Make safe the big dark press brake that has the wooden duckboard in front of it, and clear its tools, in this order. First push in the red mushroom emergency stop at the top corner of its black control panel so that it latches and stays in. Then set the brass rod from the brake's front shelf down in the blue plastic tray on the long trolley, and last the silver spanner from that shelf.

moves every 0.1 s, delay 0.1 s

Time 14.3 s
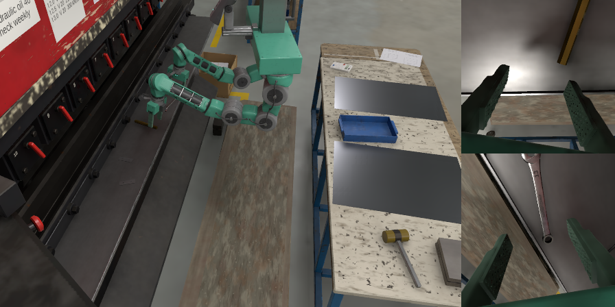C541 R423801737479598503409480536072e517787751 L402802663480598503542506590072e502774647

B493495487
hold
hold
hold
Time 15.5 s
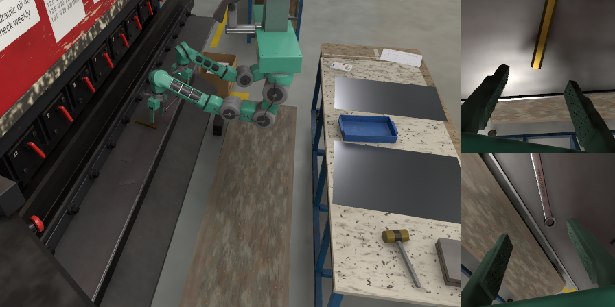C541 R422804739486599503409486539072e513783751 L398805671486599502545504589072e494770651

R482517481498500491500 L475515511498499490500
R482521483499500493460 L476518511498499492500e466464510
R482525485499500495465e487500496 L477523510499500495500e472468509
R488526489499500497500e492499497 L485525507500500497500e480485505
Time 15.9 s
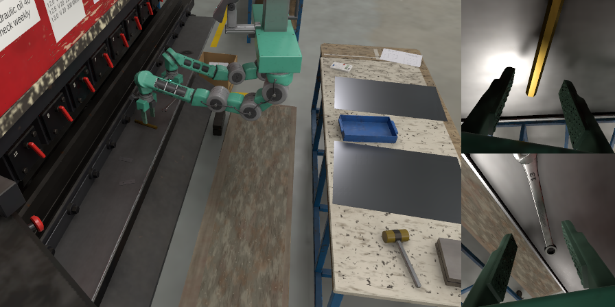C541 R414812731498600501408498540049e503780748 L388812675498600500544501590049e480756655

R494524494499500498500 L492524503
R498519498 L497520501
R500515500 L499515500
R500509500 L500509500
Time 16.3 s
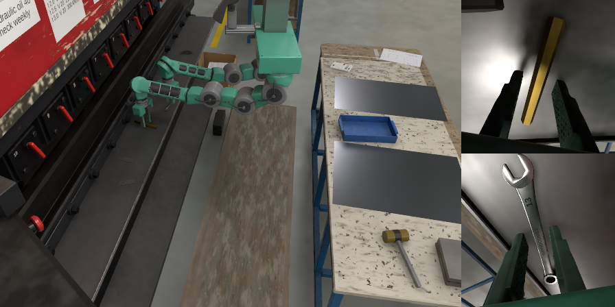C541 R412821729500600500408500540028e502781747 L385820676500600500544500590038e477757656

R500504500
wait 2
R500503500500500500490 L500503500500500500462
R500504500500500500490 L500504500
R500504500500500500472
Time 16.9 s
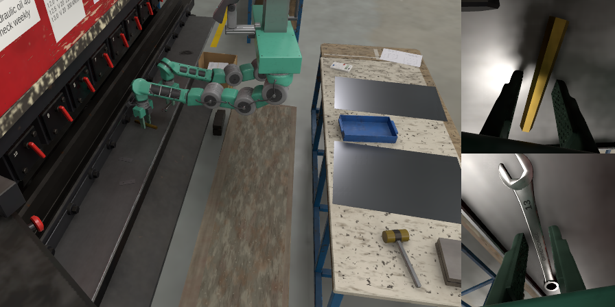C541 R412822729500600500409500540027e502781747 L385822676500600500544500590038e477757656

hold
hold
hold
R501502500 L500502500
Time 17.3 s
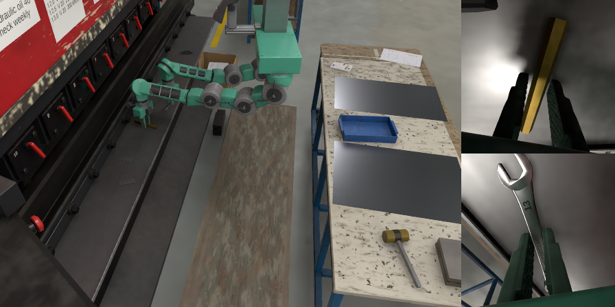C541 R412823729500600500409500540013e502782747 L385823676500600500544500590018e477758656

R501500500 L500498500
R501493500 L500485500
R501483500 L502470501500501500500e501497500
R499475502 L505465504500507500500e504500501
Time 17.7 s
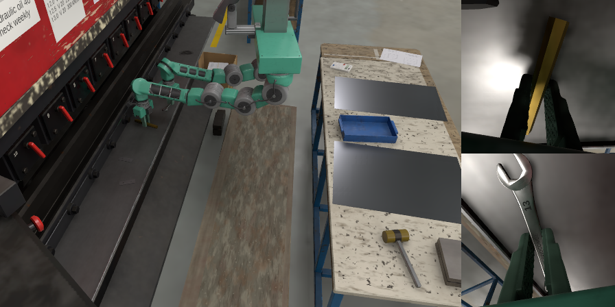C541 R413820729500600500409500540012e502781747 L385817676500600500544500590017e477757656

R498473505500498500500e495492501 L511474506500514500500e508503502
R501478514500496500500 L519485510500518500500
R502483522500494500500 L524492513500519500500
R503489530500494500500 L528496515500520499500
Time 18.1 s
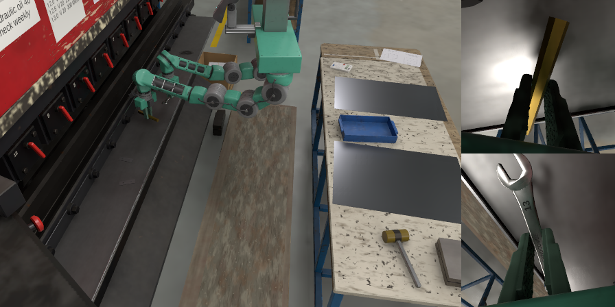C541 R412811734500600500407500536012e501777749 L392810680499600500564500577017e483761657

R502494533500494499500 L528496515500520499500
R502497534500494500500 L529496515500520500500
R502497534500494500500 L529497515500519500500
R502498534501494500500 L529498516500519499500
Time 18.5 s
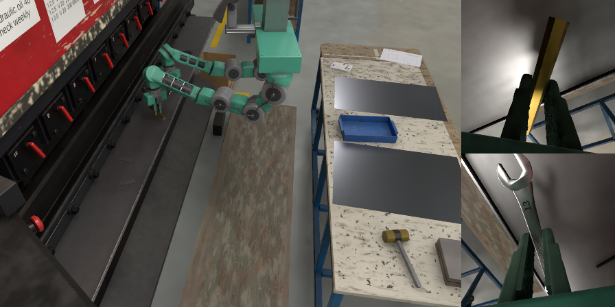C541 R413809748500600499404500527012e502776754 L404809686499600500583500557017e492766658

R501497535501494500500 L529498516500520499500
R501497534500494500500 L528497515500520500500
R502498534500494500500 L529497515500519500500
R503497534500493500500 L529497515499519500500
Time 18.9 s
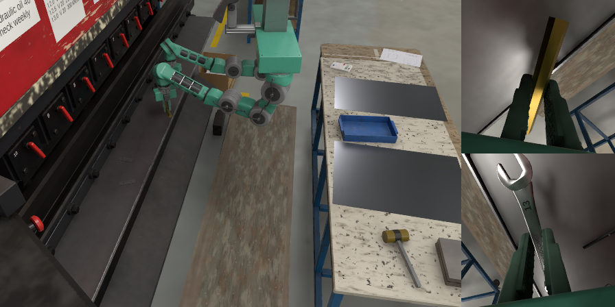C541 R414808762500600500402500519012e503775759 L416808693500600500595500531017e501769659

R502497534500493500500 L529497515499520500500
R501497532500494500500 L529497516500520499500
R501497529501495501500 L528498515500519499500
R501498523501496501500 L523498512500515499500
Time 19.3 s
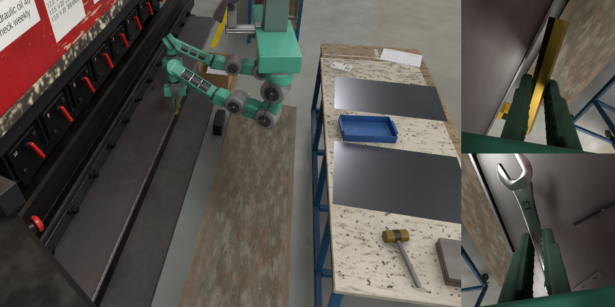C541 R414807775500600500401500510012e503773763 L428807699500600500600500504017e509770659

R502499516500497500500e501501503 L518498509500512500500e513494499
R500499508 L509498505500507500500
R499499503
hold
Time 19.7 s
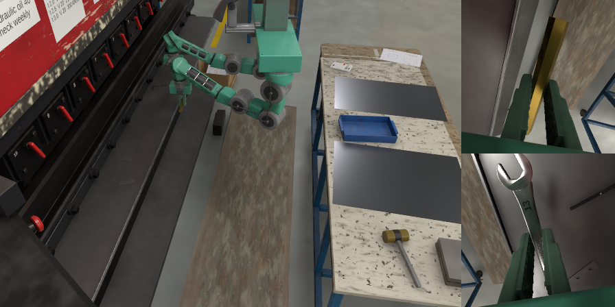C541 R415807780500600500400500507012e503773765 L433807702500600500600500492017e513768659

hold
hold
B499500499
B495500494
B490500487
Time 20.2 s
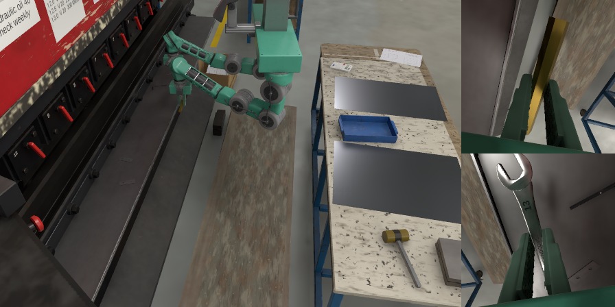C541 R415806780500600500400500508012e504773765 L433806703500600500600500492017e513768660

B484499480
B478499473
B472499466
B468499459
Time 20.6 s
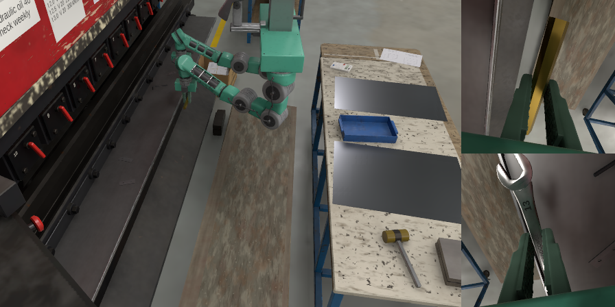C541 R431806791500600500401500516012e518773769 L442806712500600500599500484017e519768663

B463499454
B459499449
B454500444
B450500438
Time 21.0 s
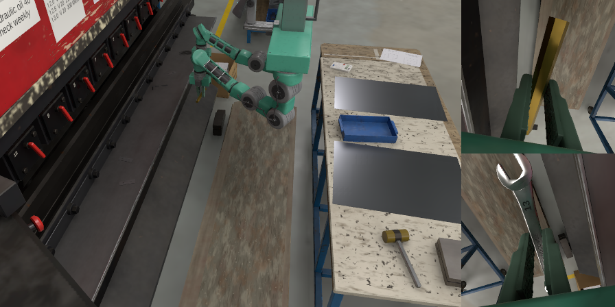C541 R465806808500600500405500531012e547773773 L464806728500600500595500469017e532768668

B447500434
B444500429
B440500425
B438500423
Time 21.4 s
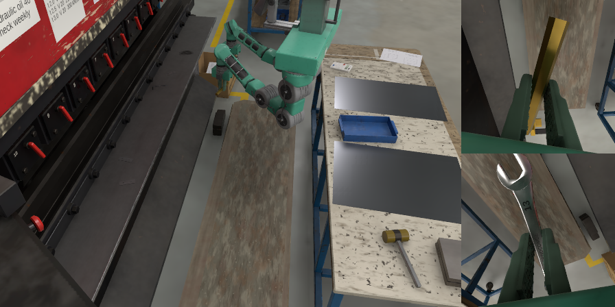C541 R514806823500600500413500550012e587773771 L496806745500600500587500450017e550768672

B436501420
B434501418
B432501416
B431501414
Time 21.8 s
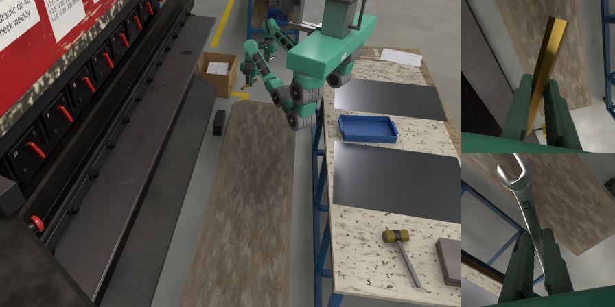C541 R573806827500600500428500570012e632773759 L537806756500600500572500430017e572768671

B431501414
B433501416
B434501417
B435501418
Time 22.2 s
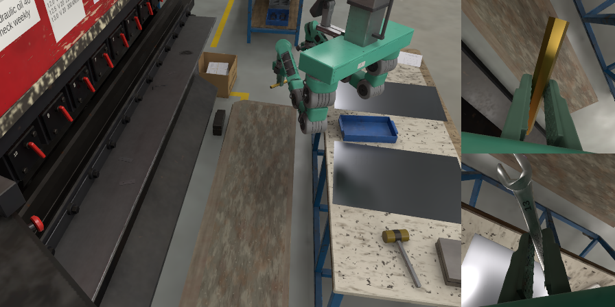C541 R635806815500600500448500586012e675773734 L582806755500600500551500414017e594768665

B436501421
B437501422
B439500424
B443500429
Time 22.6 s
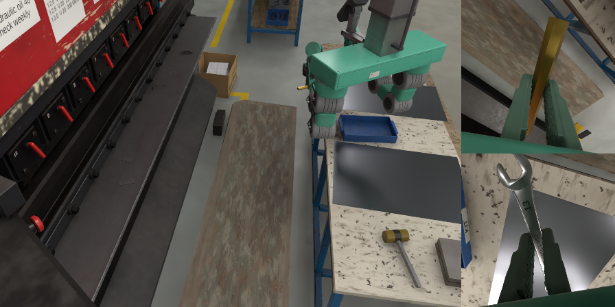C541 R687807790500600500470500595012e706773703 L622807744500600500530500405017e612768654

B446500433
B451500438
B454500442
B458499447
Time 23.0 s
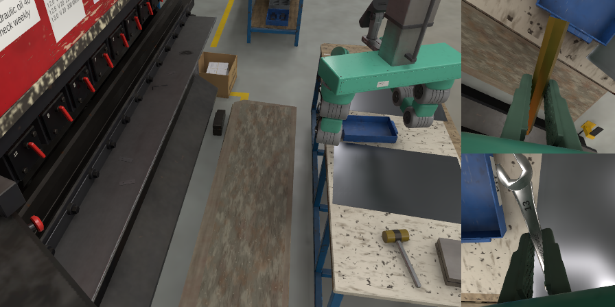C541 R724807762500600500489500599012e726773672 L651807730500600500511500401017e624768643

B463499454
B467499459
B473499466
B478499472
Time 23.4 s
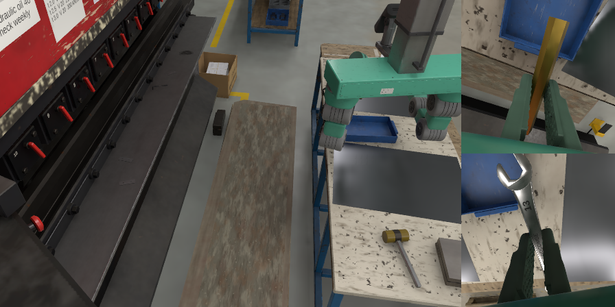C541 R745807739500600500501500600012e736773650 L669807717500600500499500400017e631768634

B484499479
B489500486
B494500493
hold
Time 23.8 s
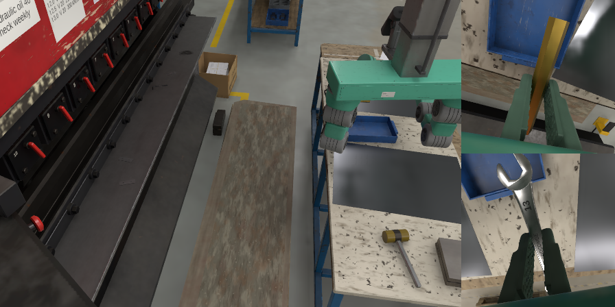C541 R752807730500600500506500600012e739773642 L675807711500600500494500400017e633768630

hold
hold
hold
L501501500
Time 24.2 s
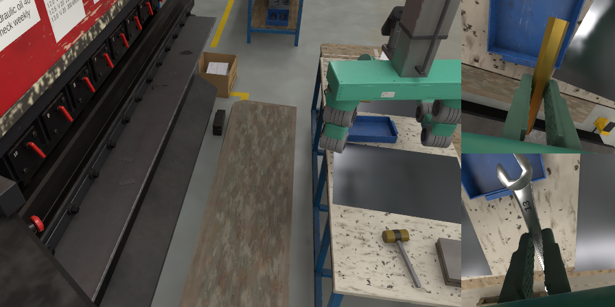C541 R752807731500600500506500600012e739773642 L675806712500600500494500400017e633768631

R497503500 L507508499
R494506500 L515518497
R490510498 L524529495
R488512498 L529537494
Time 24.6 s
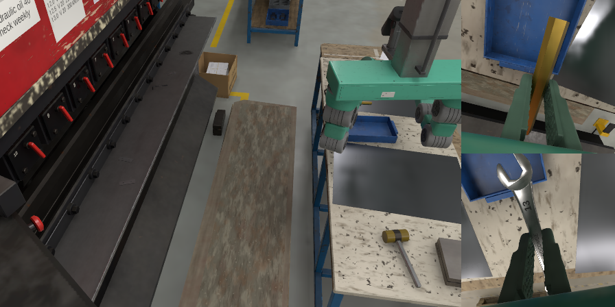C541 R750809730500600500506500600012e738775641 L680813711500600500494500400017e635772631

R485515498 L532540494
R484517498 L532541493
R482519498 L531542494
R482518498 L528543494
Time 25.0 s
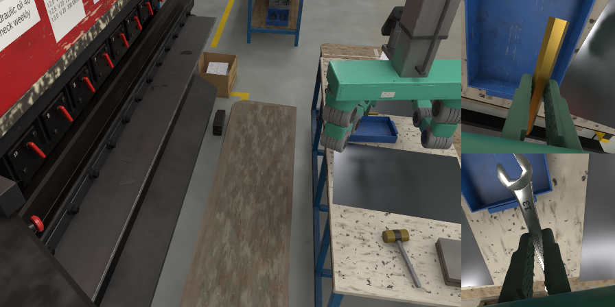C541 R743816729500600500506500600012e736780639 L693831708499600500494500400017e641779631

R482519498 L523545496e509510500
R483519498 L517546497
R483518498 L510547498
R483517498 L505544500
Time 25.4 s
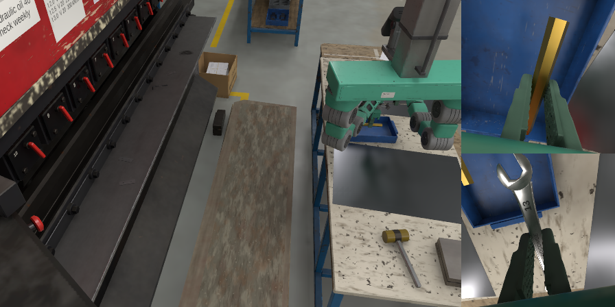C541 R736824728500600500506500600012e733785637 L701850707499600500494500400017e644784632

R484516499 L502535500
R487514499 L500525500
R490510499 L500516501
R493507500 L500513501
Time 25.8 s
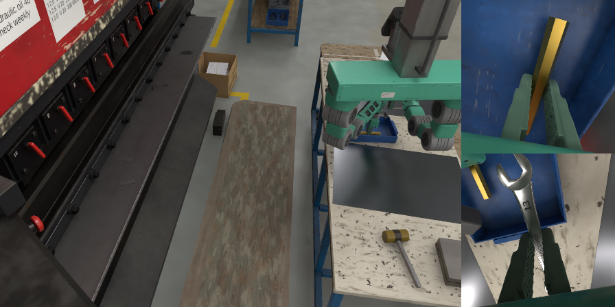C541 R731829728500600500506500600012e732788636 L701861707500600500494500400017e644787632

R496504500 L500507501
hold
L499502500
hold
hold
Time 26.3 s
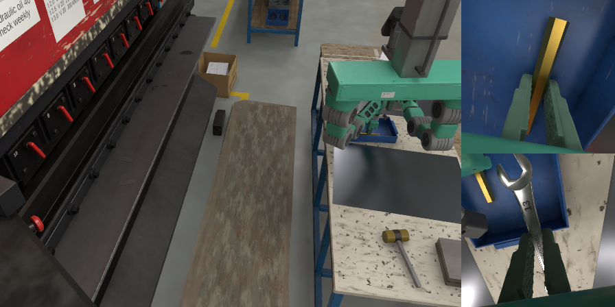C541 R730831728500600500506500600012e731788636 L701863707500600500494500400017e644787632

L499502500500500500517
L499501500
hold
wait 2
L499501497
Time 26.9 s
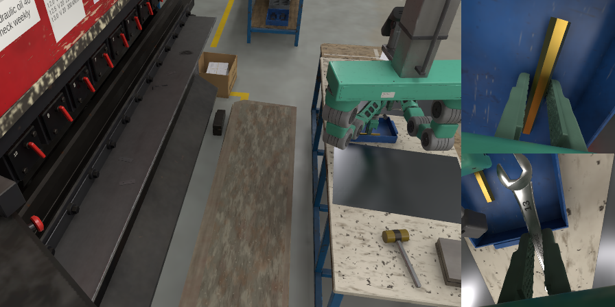C541 R730830728500600500506500600012e731788636 L701862708500600501494501400031e644787632

L499492496
L499479497
L499461500
R498500501 L495453501
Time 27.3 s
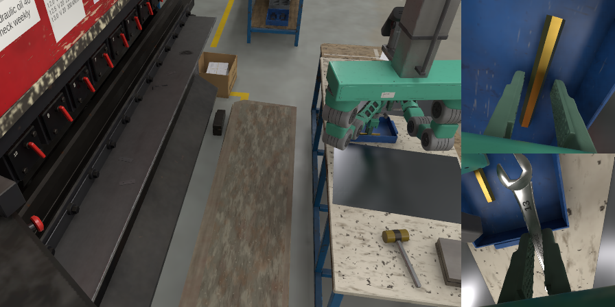C541 R730831727500600500506500600012e731788636 L701857707500600500494500400034e644786631

R487504500 L483453501
R474510499 L471460500
R459515499 L460468499e480494490
R452520499 L454474499e478495488
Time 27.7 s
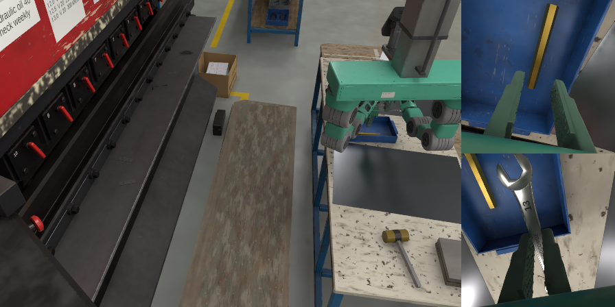C541 R723833727500600500506500600012e728790635 L693838707500600501494501400034e638783628

R453526500 L452477499e478496488
R460536500 L454478500e480496489
R473543500 L462481500e485494491
R485546500 L471486500
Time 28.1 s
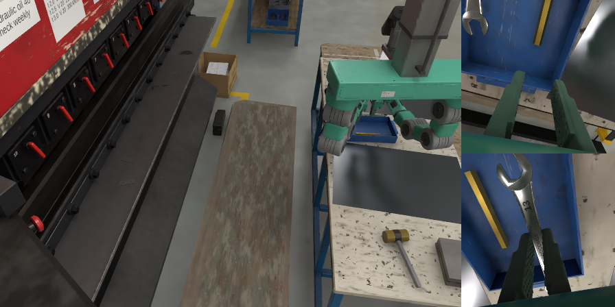C541 R705846727500600499506501600012e723794635 L674829706501600501494501400034e630781623

R495540499 L484493499
R499530500
R501522501
R501516501 L500500501
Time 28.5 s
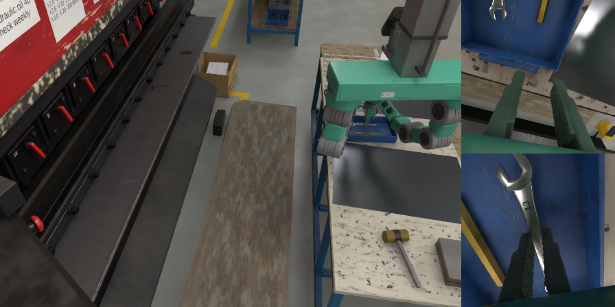C541 R702861727500600500506500600012e723798635 L669826706500600500494500400034e628781622

R500507501
R501503500
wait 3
R501502499500500500517
R501501499
hold
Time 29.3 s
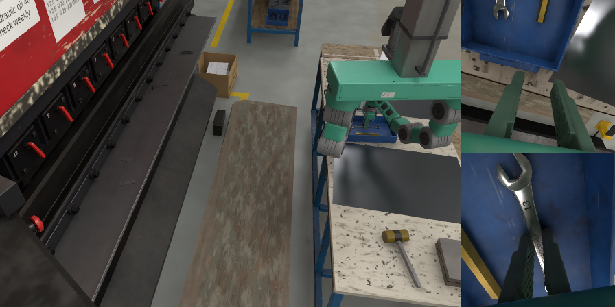C541 R702863727500600500506500600012e723798635 L669826706500600500494500400034e628781622

hold
hold
R500499499
R500489497
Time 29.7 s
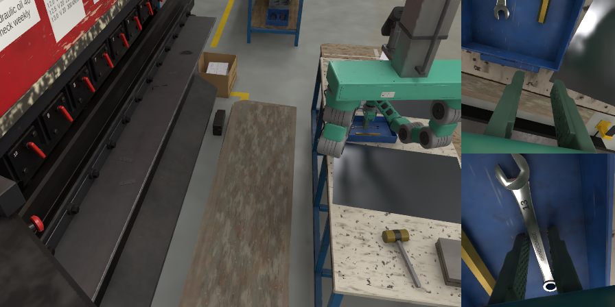C541 R702862728500600500506500600029e723798635 L669826706500600500494500400034e628781622

R500474497
R501456501
R503447502e500483503 Le500501500
R508442501
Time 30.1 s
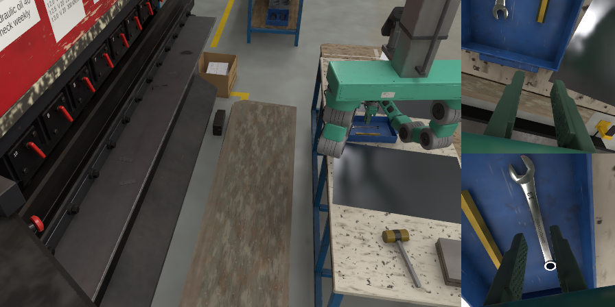C541 R703847727500600500506500600029e723794635 L669826706500600500494500400034e628781622

R512444500
R514455499
R512467500
R508482500
